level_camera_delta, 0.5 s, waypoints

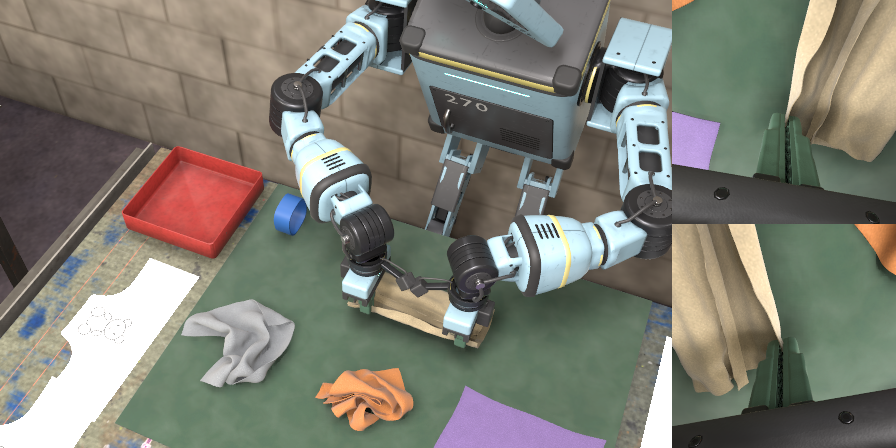R 15 1253 890, 0 100 -2, -42 -2 -91, 2. L 182 1259 817, 0 100 -2, 41 2 91, 2. Base. Camera 2158, -3 75 66, 100 3 0

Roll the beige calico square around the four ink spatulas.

R515470530490500505504 L515475525489500505502 B500500500
